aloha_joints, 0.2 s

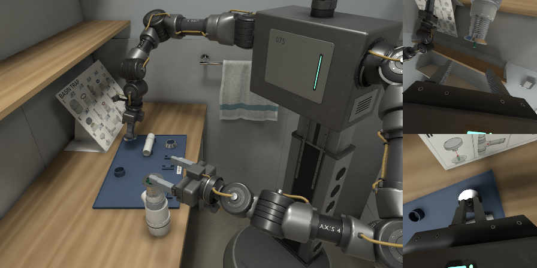R joints 91 65 -119 102 -59 -20 -11, 469 -520 75, 19 -18 -97, -69 -72 0, 17. L joints 43 30 -61 103 -11 1 52, 564 -24 251, 39 -92 0, 92 39 0, 78. Torso joints 812. Base. Camera 815 502 729, -48 -69 -54, -81 58 -2
[0.748, 0.527, -1.071, 1.793, -0.198, 0.021, 0.906, 0.71, 1.588, 1.139, -2.084, 1.786, -1.032, -0.352, -0.194, 0.16, 0.812, 0.000, 0.000, 0.000]

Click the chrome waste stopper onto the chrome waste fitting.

[0.751, 0.528, -1.072, 1.792, -0.198, 0.023, 0.909, 0.71, 1.707, 1.058, -2.085, 1.883, -1.169, -0.313, -0.100, 0.00, 0.812, 0.000, 0.000, 0.000]
